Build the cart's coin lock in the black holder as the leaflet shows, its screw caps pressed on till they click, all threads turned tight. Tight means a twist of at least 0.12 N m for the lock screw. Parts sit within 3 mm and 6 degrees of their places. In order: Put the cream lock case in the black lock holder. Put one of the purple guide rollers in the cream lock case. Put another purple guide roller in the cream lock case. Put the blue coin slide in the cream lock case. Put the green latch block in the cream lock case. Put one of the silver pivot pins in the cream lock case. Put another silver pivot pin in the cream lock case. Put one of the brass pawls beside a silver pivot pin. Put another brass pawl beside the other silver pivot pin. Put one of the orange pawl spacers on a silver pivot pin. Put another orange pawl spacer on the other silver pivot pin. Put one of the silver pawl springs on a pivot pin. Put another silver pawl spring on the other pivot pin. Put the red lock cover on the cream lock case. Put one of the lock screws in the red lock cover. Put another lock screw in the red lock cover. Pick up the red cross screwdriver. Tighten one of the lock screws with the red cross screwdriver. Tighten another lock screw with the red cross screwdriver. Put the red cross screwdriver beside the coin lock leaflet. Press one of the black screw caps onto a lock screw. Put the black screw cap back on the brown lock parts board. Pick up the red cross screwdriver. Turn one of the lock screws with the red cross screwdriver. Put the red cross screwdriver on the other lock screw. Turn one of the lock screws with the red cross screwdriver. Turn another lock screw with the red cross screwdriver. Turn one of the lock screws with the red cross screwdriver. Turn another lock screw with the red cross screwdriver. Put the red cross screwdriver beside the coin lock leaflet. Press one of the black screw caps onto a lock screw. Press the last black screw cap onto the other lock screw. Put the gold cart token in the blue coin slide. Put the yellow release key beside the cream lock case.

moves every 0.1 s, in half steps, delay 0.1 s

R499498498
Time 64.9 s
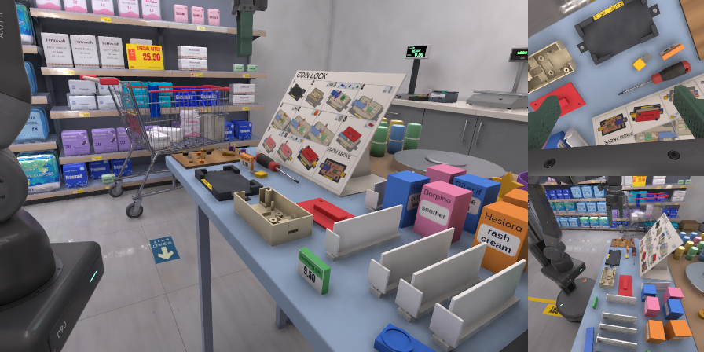C519 R487496420500600500486500599110e409438370

B504497500
B514489500
B526480500
B531476500
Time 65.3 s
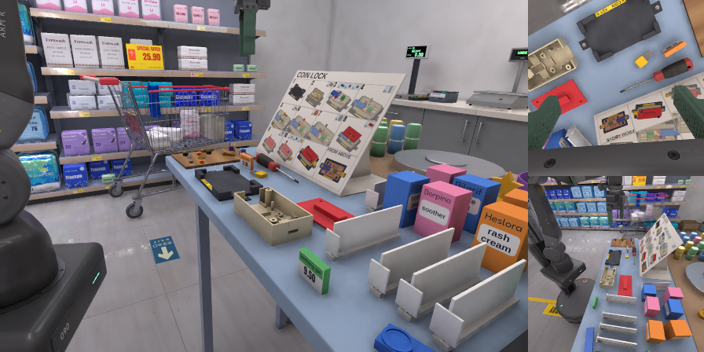C519 R492496416500600500486500599110e415438367

R505502497 B527479500
B515488500
hold
hold
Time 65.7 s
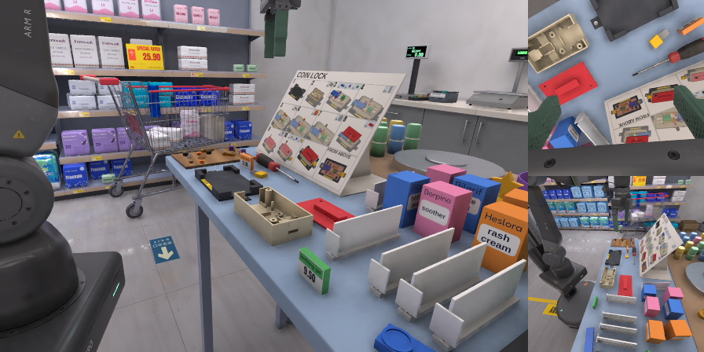C519 R502496411500600500486500599110e423438362

hold
hold
hold
hold
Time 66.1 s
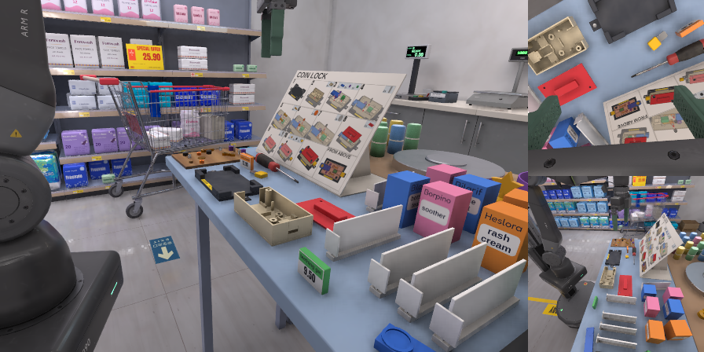C519 R501496412500600500486500599110e423438362

hold
R499516489500506500482
R498534477500516500500
R498556462500530500500
R497574449500544500500
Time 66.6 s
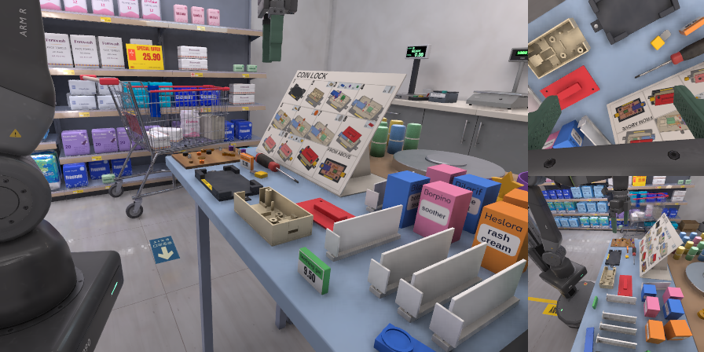C519 R501501409500600500494500600096e422438360

R496584445500556500500
R496584445501562498500
R498584446501564498500
R498582446500564500500
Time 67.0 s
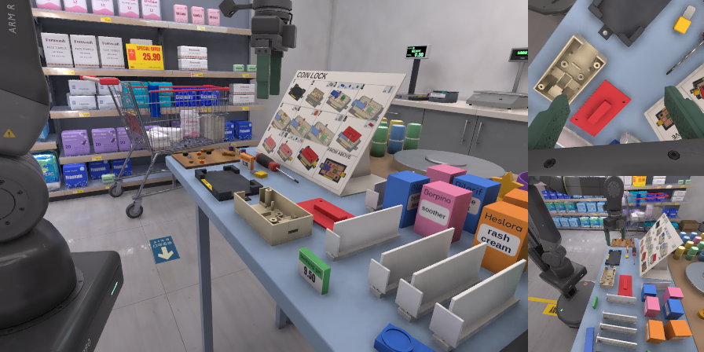C519 R500519397500600500535500594092e420437357

R498584448500566500500
R498584448500564500500
R498584446500558500500
R498580448500548500500
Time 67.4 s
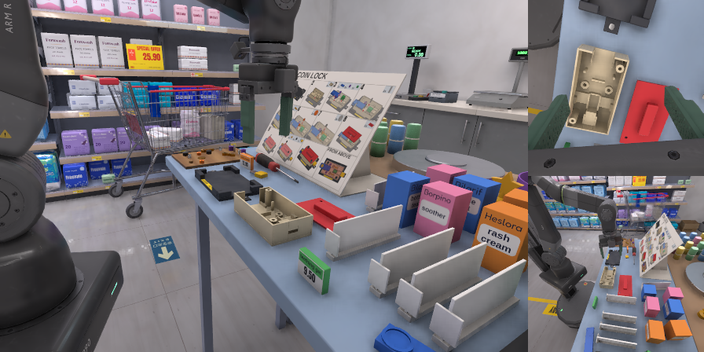C519 R500538386500600500574500567092e424438357

R496562460501534498500
R497540472499520498500
R497520487498508499500
R499506496
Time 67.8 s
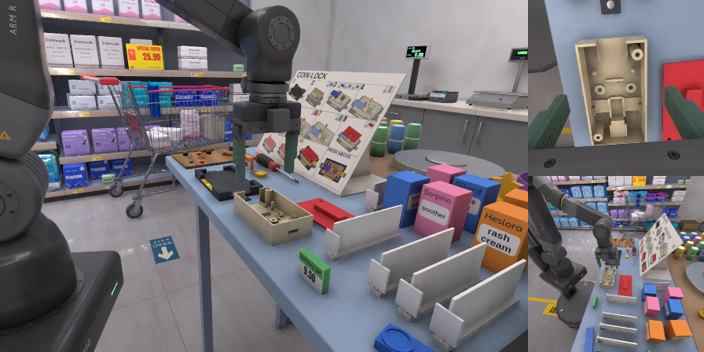C519 R500550378500600500587500549092e427439357

hold
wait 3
R498498499
hold
hold
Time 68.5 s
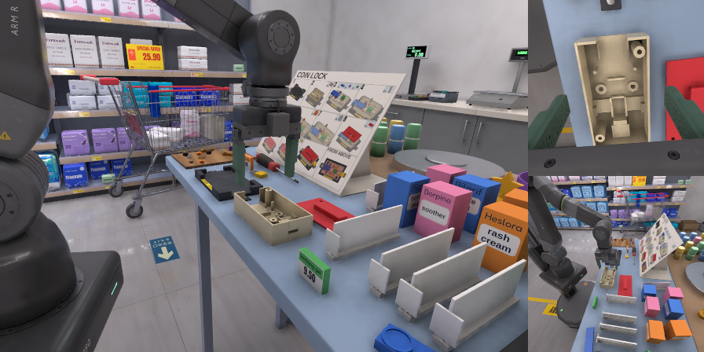C519 R500550378500600500587500549092e427439357

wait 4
R498514499
R498532499
R500552500
R500560500
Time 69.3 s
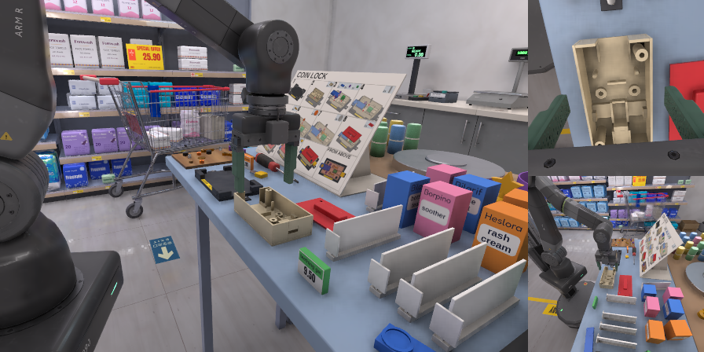C519 R500556378500600500587500549092e430440359

R498550499
R498532499
R499516498
hold
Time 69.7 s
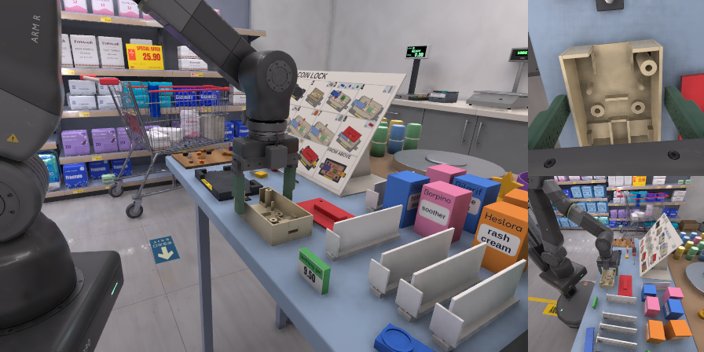C519 R500564378500600500587500549092e435441362

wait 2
R500498500500500500460
R500498500500500500460
R498498499500500500460
hold
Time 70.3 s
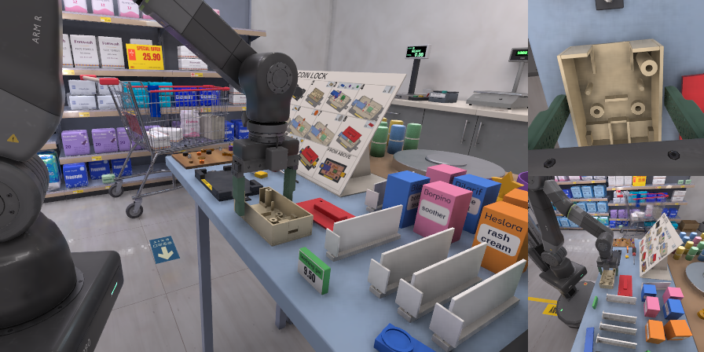C519 R500564378500600500587500549090e435441362

R498500499500500500460
R500500500500500500490
R498490499502500501490
R498472501502500499490
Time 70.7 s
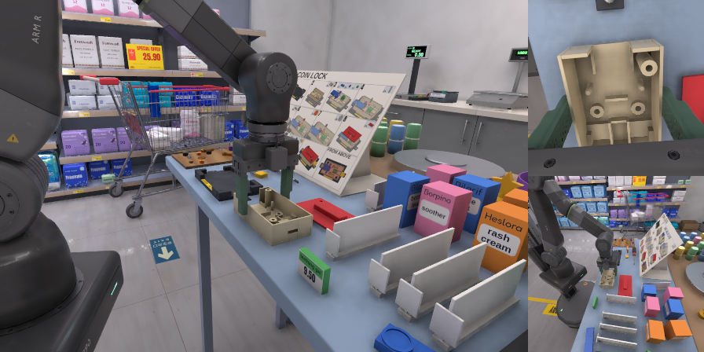C519 R500564379500600500587500549079e435441362

R490458514501500498500
R479456534
R465464555
R451478574
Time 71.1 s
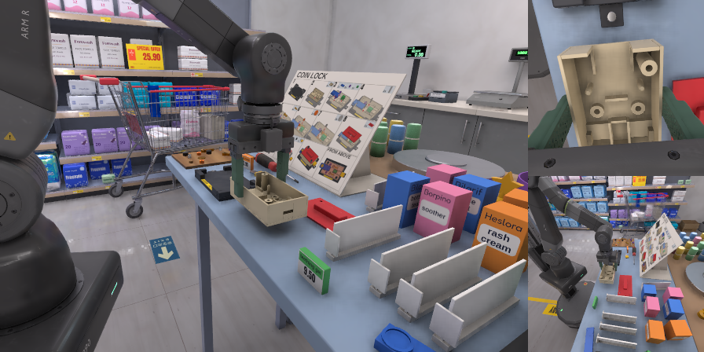C519 R496555385501600500587499549079e427439360

R444490586
R442496592
R442498592501502502500
R442500592
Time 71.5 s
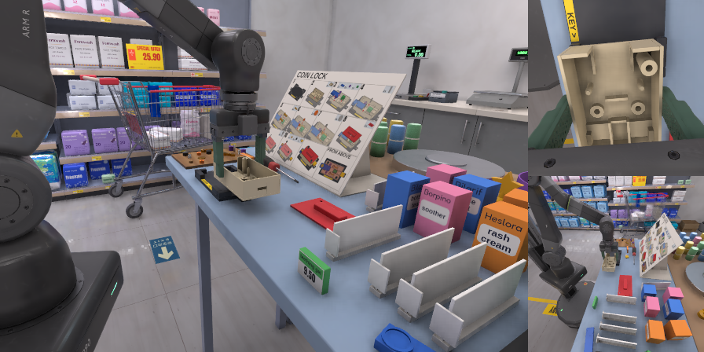C519 R484554404500600500587500549079e423439364

R443502588
R450506580
R461512560
R478518535500500500500
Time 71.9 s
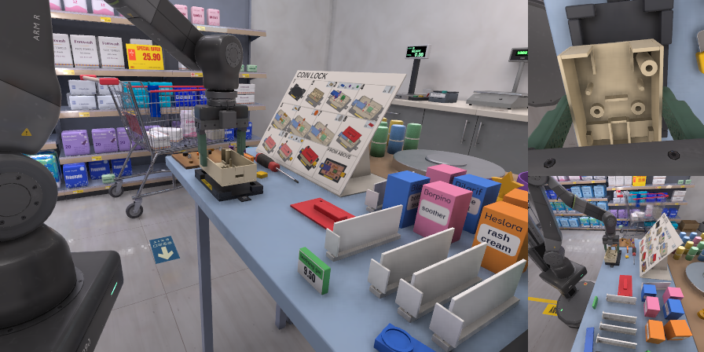C519 R473556421500600500587500549079e421440370

R490516514
hold
hold
hold
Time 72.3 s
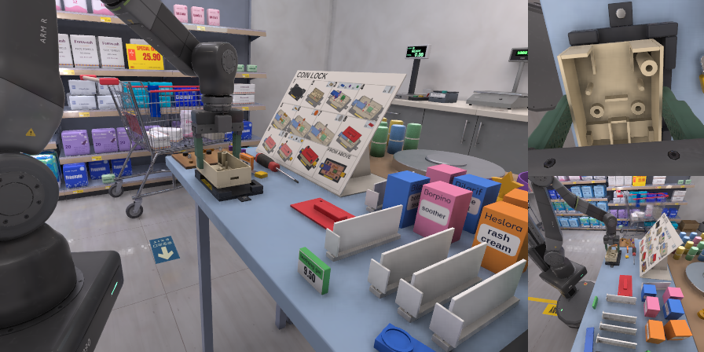C519 R472558423500600500587500548079e422440372

R501500498
hold
hold
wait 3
R509498505
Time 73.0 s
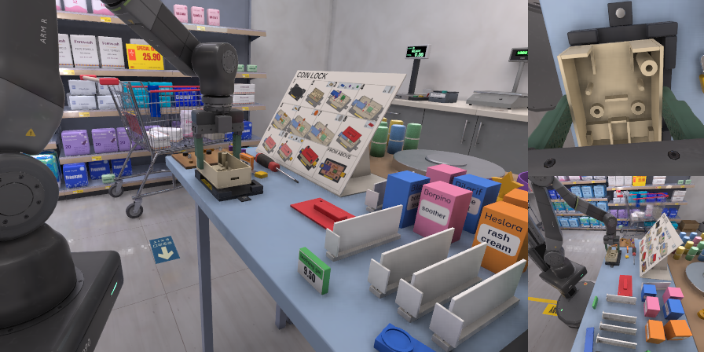C519 R472558423500600500587500548079e422440372

R518500509
R515502506
R506504502
R501506498
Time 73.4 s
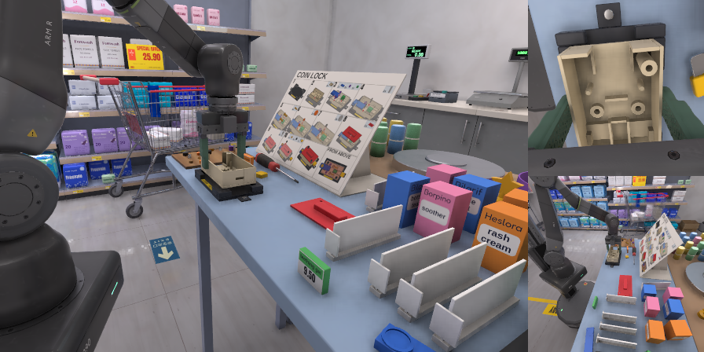C519 R475559425500600500587500549079e424441375

R499508498
hold
hold
hold
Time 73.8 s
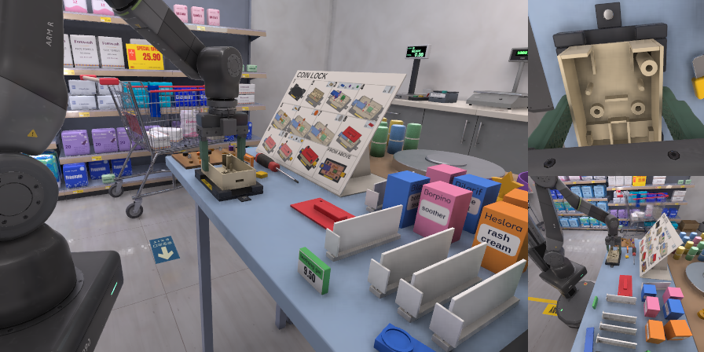C519 R475560425500600500587500548079e424441375

hold
R501508498
R501516498
R501512498
hold
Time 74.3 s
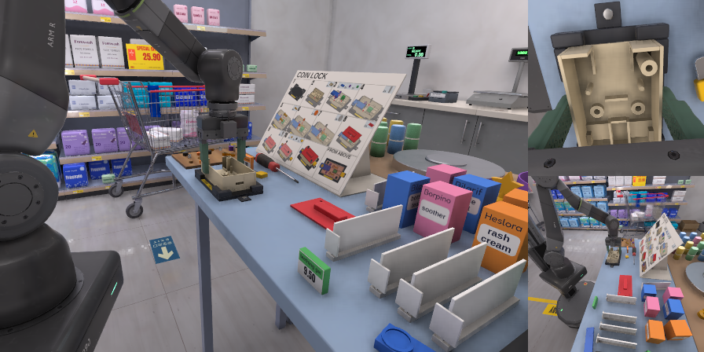C519 R475562424500600500588500548079e425442376

hold
R498500499500500500512
hold
hold
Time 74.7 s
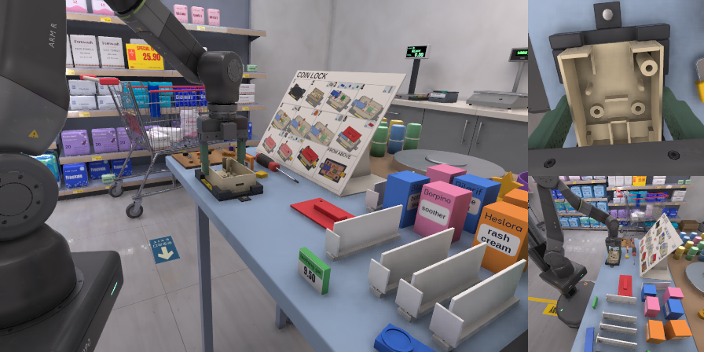C519 R475562425500600500588500548089e425442377

R501500498
R501492498
R501478498
R499466498
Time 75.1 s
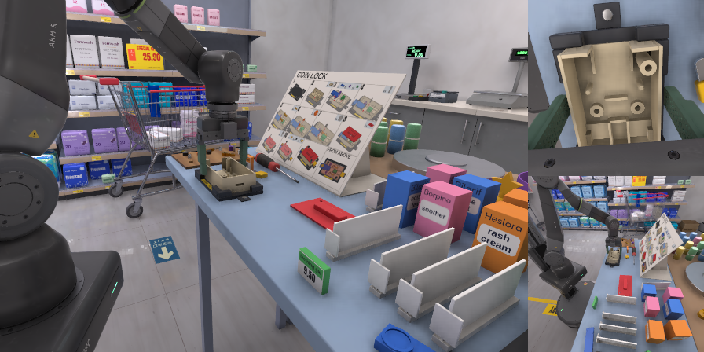C519 R475560425500600500588500548091e424442376

R499464498
R499474498
R501488498
hold
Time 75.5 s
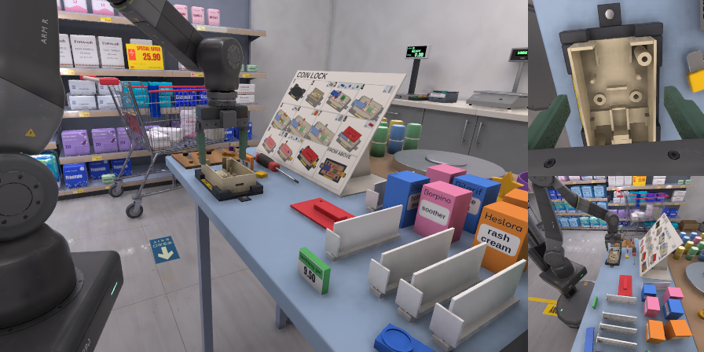C519 R475555424500600500588500548091e422441373

hold
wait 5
R501492513500494500460
R504484532500484500460
R508484562500468500460
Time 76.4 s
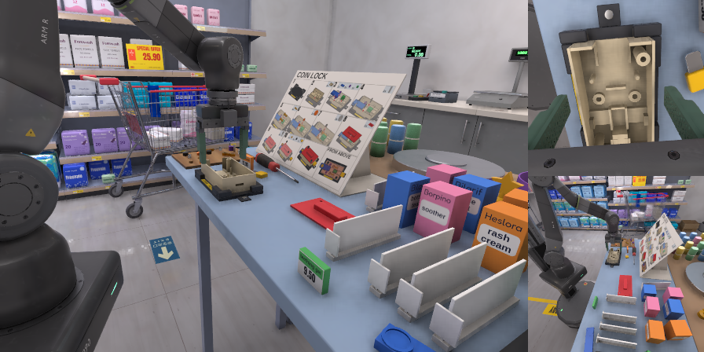C519 R475554427500600500586500551091e423441374

R514490587500454500500
R515496599500442500500
R515500599502436501460
R514500595502432501474
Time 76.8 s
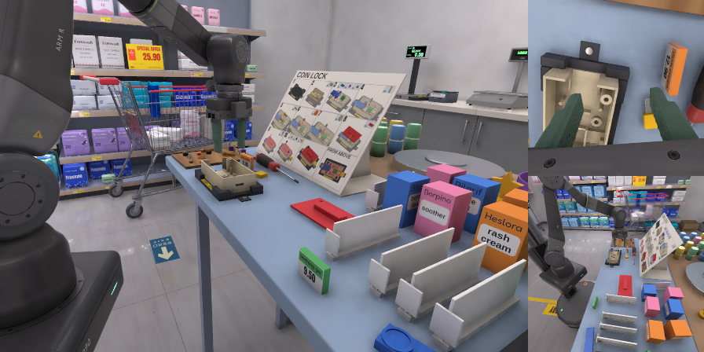C519 R478552445500600499562501578051e427446387

R514498593502432499500
R514498595502432499500
R515498597500434500500
R515504599500438500500
